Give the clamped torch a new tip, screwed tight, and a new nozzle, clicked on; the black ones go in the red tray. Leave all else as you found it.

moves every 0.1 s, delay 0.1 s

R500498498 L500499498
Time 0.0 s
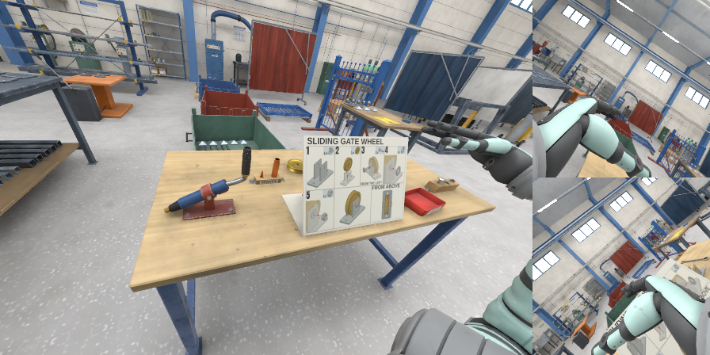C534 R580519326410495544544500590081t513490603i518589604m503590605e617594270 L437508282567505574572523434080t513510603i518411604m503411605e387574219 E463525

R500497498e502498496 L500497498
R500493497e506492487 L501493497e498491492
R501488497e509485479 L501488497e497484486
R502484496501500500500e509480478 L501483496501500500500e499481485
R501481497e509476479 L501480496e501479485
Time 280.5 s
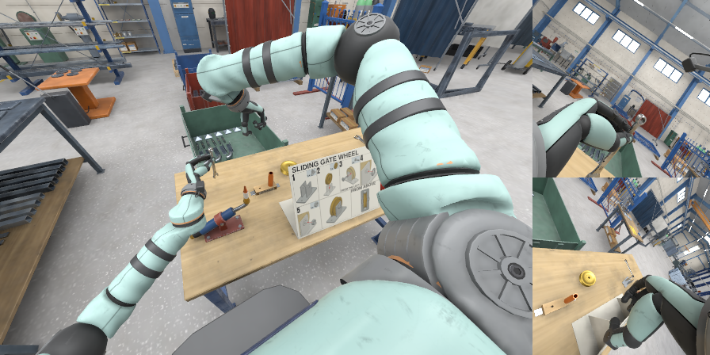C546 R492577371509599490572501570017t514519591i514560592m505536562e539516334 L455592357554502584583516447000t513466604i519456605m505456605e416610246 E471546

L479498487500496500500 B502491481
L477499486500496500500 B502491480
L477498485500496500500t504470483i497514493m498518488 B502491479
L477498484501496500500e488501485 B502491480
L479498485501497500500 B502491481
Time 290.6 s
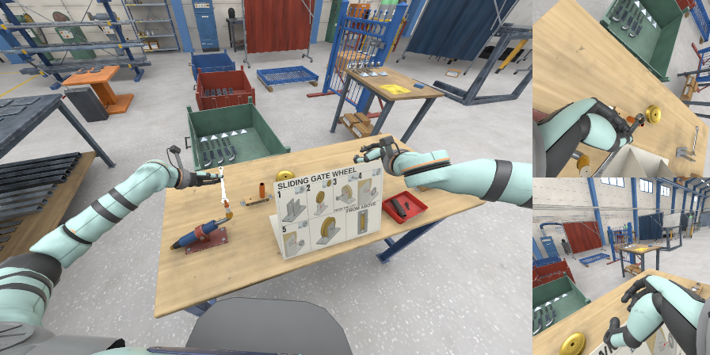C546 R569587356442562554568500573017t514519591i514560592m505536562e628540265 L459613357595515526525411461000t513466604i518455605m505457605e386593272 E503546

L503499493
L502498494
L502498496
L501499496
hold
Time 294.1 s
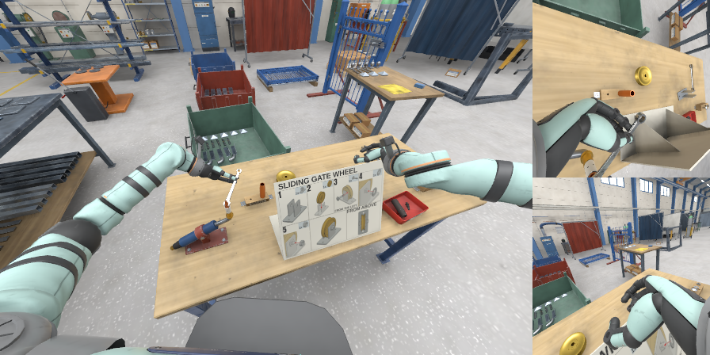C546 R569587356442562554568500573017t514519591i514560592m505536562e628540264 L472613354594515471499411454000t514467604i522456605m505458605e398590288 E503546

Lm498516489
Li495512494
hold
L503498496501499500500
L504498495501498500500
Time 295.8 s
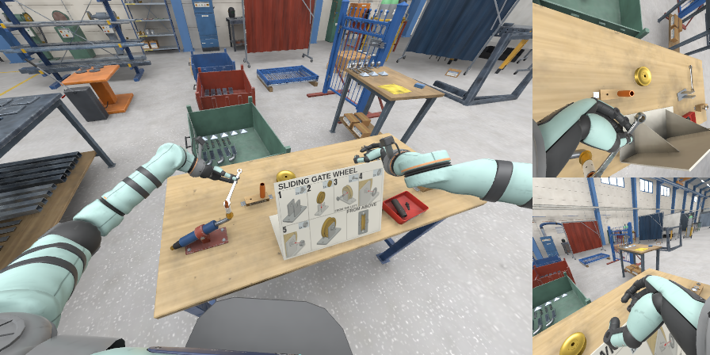C546 R569587356442562554568500573017t514519591i514560592m505536562e628540264 L473613354595515471500412453000t513467604i522456604m505458604e398591287 E503546

L507499496500504500500i494513494
hold
hold
Li497514493
hold
hold
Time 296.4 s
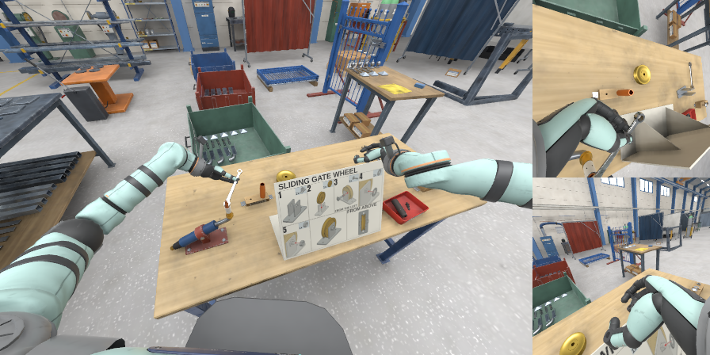C546 R569587356442562553568500573017t514519591i514560592m505536562e629540264 L473613354594515468498412453000t513467604i519456604m505458604e399590288 E503546

L507498495500502500500
L508498495500503500500
hold
hold
L507499495501501500500
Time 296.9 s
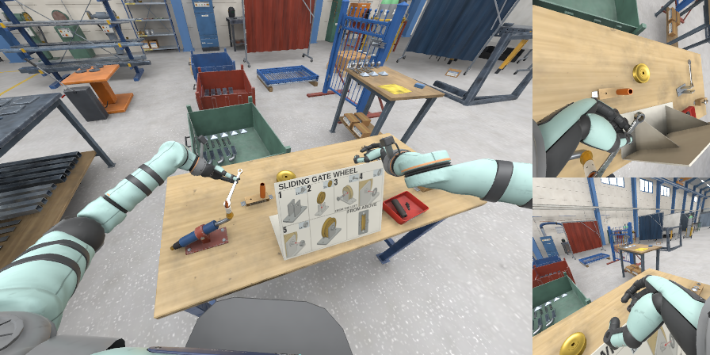C546 R569587356442562553568500573017t514519591i514560592m505536562e629540264 L474613354593515466497412453000t513467604i520456604m505458604e400590289 E503546

Lm498514491
hold
L507499495500501500500
L508499495500502500500
L509499495500503500500
hold
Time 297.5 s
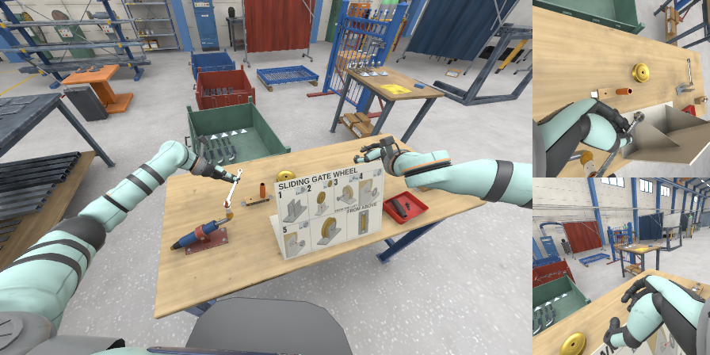C546 R569587356442562553568500573017t514519591i514560592m505536562e629540264 L474613354592515465496412453000t513467604i520456604m505458604e400590289 E503546

hold
L505499495500496500500
L501499495500492500500
L499499496501491500500
L499499498501492500500
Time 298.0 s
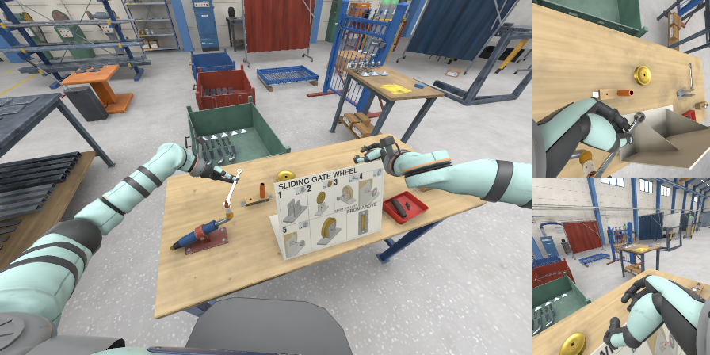C546 R569587356442562554568500573017t514519591i514560592m505536562e628540264 L473613354595515472500412453000t513467604i520456604m505458604e398590288 E503546

L500498504500495500500
L500497511
L501493515t502468483m498513493
L502486517
L501474515501499500500m498515491
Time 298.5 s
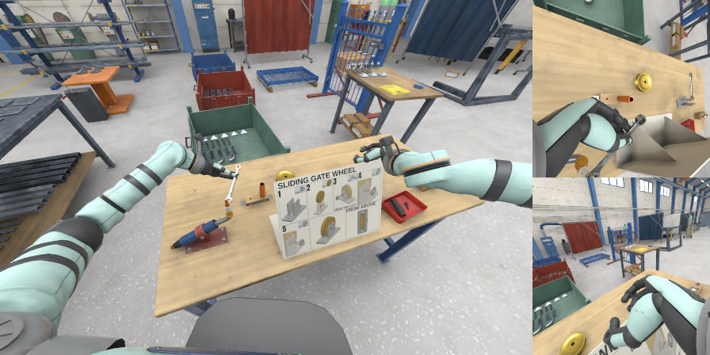C546 R569586357442562554568500573017t514519591i514560591m505536562e628540266 L472611360596515477502412453000t510467604i520458604m506457605e399590290 E503546

L501463511502498501500
L502460508507497502500t507469483i497510494m497518488
L505462507513496503500
L508465507518494504500e499494503
L510467509522492505500e500498501
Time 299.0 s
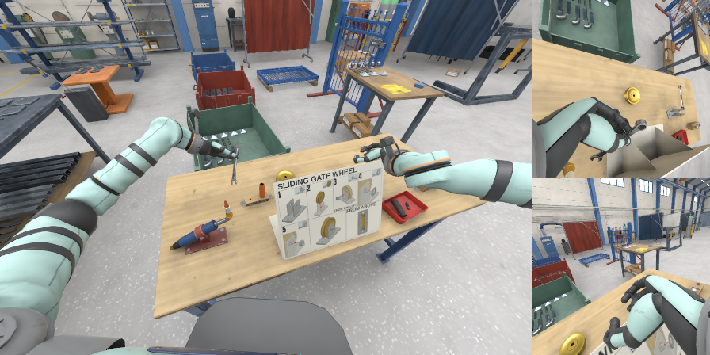C546 R569587356442562554568500573017t514519591i514560591m505536562e628540264 L474593366596522485509420441000t508466604i521459603m506455606e398581294 E503546

L512467510524491506500t508469483i496509496m497519488
L512466510525491506500
L512466510525491506500
L512466509525491506500t509469483i498512494
L512467509525491506500
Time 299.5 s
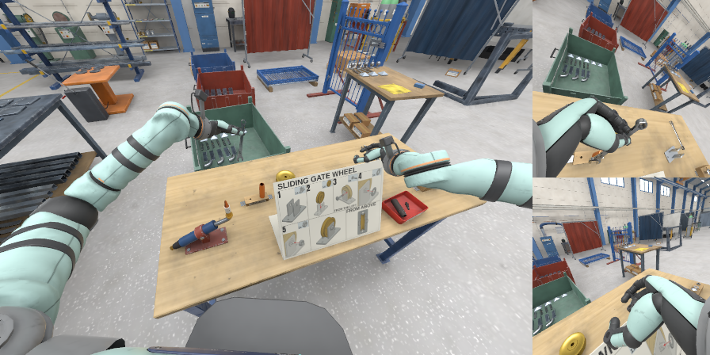C546 R569587356442562554568500573017t514519591i514560592m505536562e628540265 L480575373593533514529457415000t509466604i518458604m506456605e398579296 E503546

L512469509524491506500
L510473507520492505500
L507478506516494504500
L505484504513496503500
L503489502509497502500t509468482i501513493
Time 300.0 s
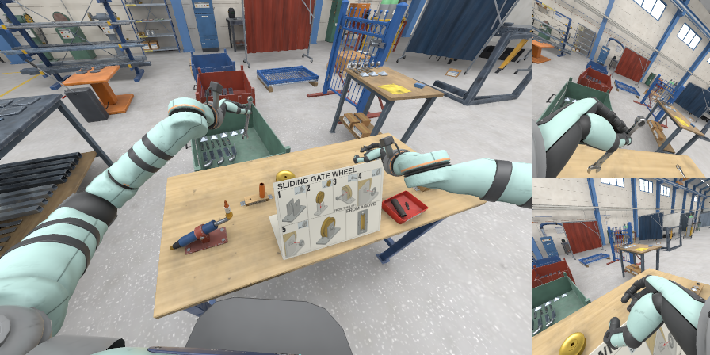C546 R569587356442562554568500573017t514519591i514560592m505536562e628540265 L486561379586532539543494410000t510467604i515457604m506456605e405581300 E503546

L501494500
hold
hold
Lt506468482i498512494m497518488
L499498499
